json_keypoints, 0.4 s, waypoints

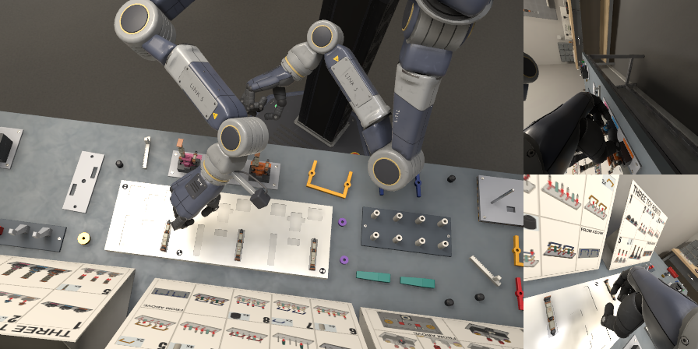R 570 38 93, 9 2 -100, 94 -34 8, 8, tips 17 31 106, 18 63 107, 6 44 74, -10 40 66, -21 39 59. L 296 -9 54, 65 32 -69, -37 93 7, 8, tips 17 -31 107, 18 -63 108, 6 -44 74, -10 -40 66, -21 -39 59. Base. Camera 705 274 1006, -30 -19 -93, -60 80 2
{"right": {"points": [559.0, 35.2, 212.6, 556.7, 42.4, 92.1, 582.8, 32.8, 94.2], "thumb": [17.4, 30.6, 106.0], "index": [17.7, 63.3, 107.5], "middle": [6.3, 43.9, 73.9], "ring": [-9.6, 40.1, 65.7], "little": [-21.5, 38.9, 59.3]}, "left": {"points": [217.9, -46.6, 136.2, 291.0, 4.4, 54.6, 301.4, -21.4, 52.6], "thumb": [17.5, -30.6, 106.7], "index": [18.1, -63.1, 107.7], "middle": [5.8, -43.8, 73.7], "ring": [-9.5, -39.9, 65.9], "little": [-20.9, -39.3, 59.3]}, "base": [0.0, 0.0, 0.000]}

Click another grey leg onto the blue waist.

{"right": {"points": [535.9, 83.5, 186.0, 543.4, 102.4, 67.0, 563.0, 82.5, 68.3], "thumb": [17.3, 30.5, 106.0], "index": [17.3, 63.3, 107.4], "middle": [6.3, 43.9, 73.2], "ring": [-9.7, 40.8, 64.8], "little": [-21.3, 38.9, 59.1]}, "left": {"points": [218.0, -46.4, 136.2, 291.0, 4.9, 54.7, 301.6, -21.5, 52.5], "thumb": [17.5, -30.4, 106.1], "index": [18.3, -62.7, 107.6], "middle": [5.7, -43.9, 73.9], "ring": [-9.6, -39.7, 65.1], "little": [-20.7, -39.2, 59.3]}}
